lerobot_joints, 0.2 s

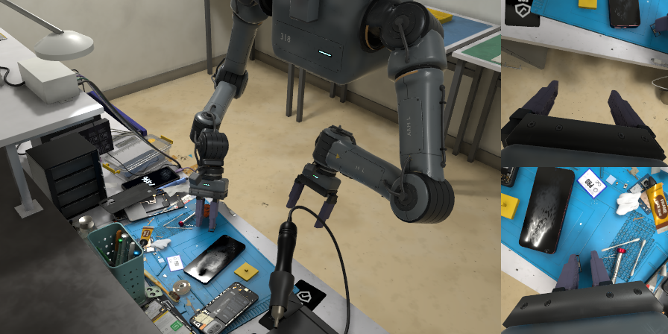R joints -4 22 -35 110 -31 -63 -145, 371 -56 21, 35 27 -90, 61 -79 0, 26. L joints 33 37 -107 131 -49 -95 -28, 168 115 55, 46 0 -89, 0 -100 0, 94. Torso joints 470. Base. Camera 946 801 910, -53 -63 -57, -76 64 1
{"right_j1.pos": -4.1, "right_j2.pos": 21.9, "right_j3.pos": -34.9, "right_j4.pos": 109.6, "right_j5.pos": -31.0, "right_j6.pos": -63.1, "right_j7.pos": -145.1, "right_grip.pos": 27, "left_j1.pos": 33.2, "left_j2.pos": 37.5, "left_j3.pos": -106.5, "left_j4.pos": 131.3, "left_j5.pos": -48.8, "left_j6.pos": -95.4, "left_j7.pos": -28.2, "left_grip.pos": 100, "t1.pos": 469.7, "forward.pos": 0.0, "left.pos": 0.0, "turn_left.pos": 0.0}

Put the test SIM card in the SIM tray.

{"right_j1.pos": -4.1, "right_j2.pos": 21.8, "right_j3.pos": -34.8, "right_j4.pos": 109.7, "right_j5.pos": -31.2, "right_j6.pos": -63.2, "right_j7.pos": -145.0, "right_grip.pos": 27, "left_j1.pos": 33.2, "left_j2.pos": 37.5, "left_j3.pos": -106.5, "left_j4.pos": 131.3, "left_j5.pos": -48.8, "left_j6.pos": -95.4, "left_j7.pos": -28.2, "left_grip.pos": 100, "t1.pos": 469.7, "forward.pos": 0.2, "left.pos": 0.0, "turn_left.pos": 0.0}
